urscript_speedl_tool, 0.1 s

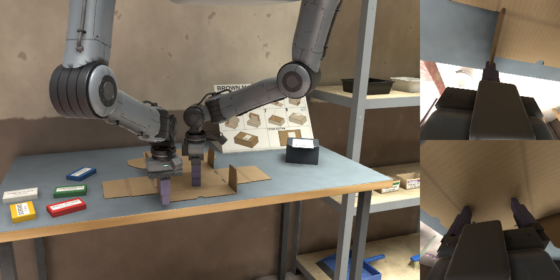R -45 452 1196, 0 100 0, -5 0 100, 91. L -126 443 996, 0 100 0, 95 0 31, 0. Base. Camera 467, 0 26 97, 100 0 0

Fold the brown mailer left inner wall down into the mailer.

speedl(in_tool([-0.011, 0.005, 0.009, 0.00, 0.00, 0.00]), a=5) # right
rq_move(4) # right
speedl(in_tool([0.000, 0.000, 0.000, 0.00, 0.00, 0.00]), a=5) # left
rq_move(255) # left
set_base([0.000, 0.000, 0.00])
